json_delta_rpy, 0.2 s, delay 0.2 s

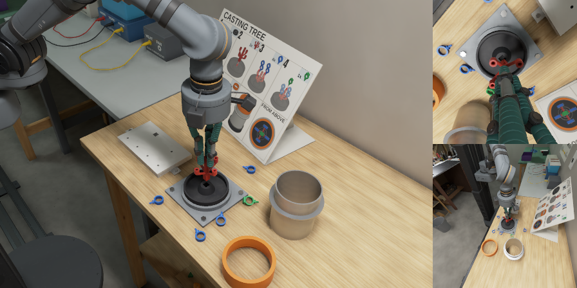R 413 -471 971, -1 1 -100, -2 100 1, 11. Base. Camera 6 -960 1575, 50 56 -66, 75 -66 1

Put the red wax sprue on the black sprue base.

{"arm": {"position": {"x": 0.0, "y": -0.4, "z": -5.9}, "grip": 0.00}}
